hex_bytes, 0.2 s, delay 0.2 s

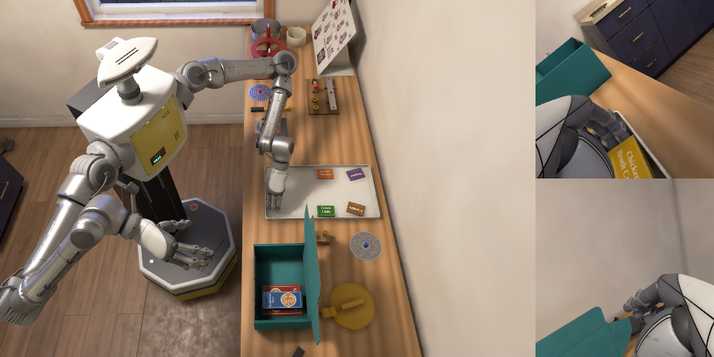R -176 862 393, 71 62 34, 52 -14 -84, 104, tips 9 -10 133, 25 112 135, 7 113 135, -11 113 131. L 22 1314 779, -2 100 -1, 16 1 99, 69, tips 12 -8 134, 25 -93 136, 7 -94 135, -11 -94 131. Base. Camera 2194, 0 83 55, 100 0 0

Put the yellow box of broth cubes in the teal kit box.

8008008008008008000008008008008008008008008008008008008008007B869D8187F18017A3800800800800800800800800800800800800800800800
